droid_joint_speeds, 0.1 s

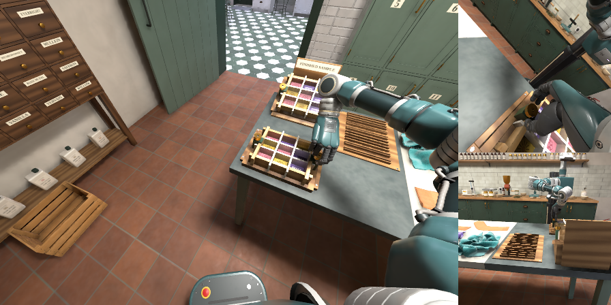R joints 91 58 -102 75 114 -112 -145, 457 -363 93, -2 0 -100, -96 28 2, 39, tips 15 20 125, 23 74 126, 6 74 125, -10 40 66, -21 40 59. Torso joints 643. Base. Camera 129 -13 558, 62 -6 -78, -10 -99 0

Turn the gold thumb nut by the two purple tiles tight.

[0.04, -0.01, -0.06, 0.00, 0.02, 0.02, -0.01, 0.60, 0.000, 0.000, 0.000, 0.000, 0.000, 0.000, 0.000, 0.000, 0.000, 0.000, 0.000, 0.000, 0.000, 0.000, 0.000, 0.000, 0.000, 0.000, 0.00]
